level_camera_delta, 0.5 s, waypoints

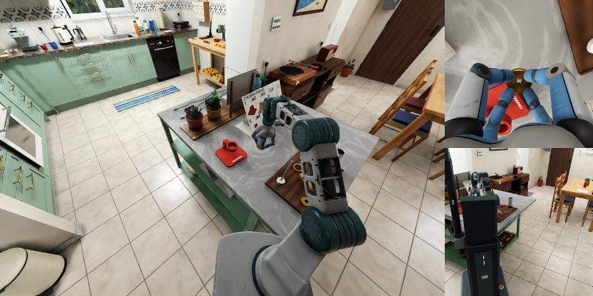R 232 628 608, 0 100 0, -54 0 -84, 30, tips 0 -24 156, 25 0 156, 0 25 156, -24 0 156. Base. Camera 751, 0 74 68, 100 0 0

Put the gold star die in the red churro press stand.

R379475514500455501485t500526485i463500475m500463475r537500474 B500500500
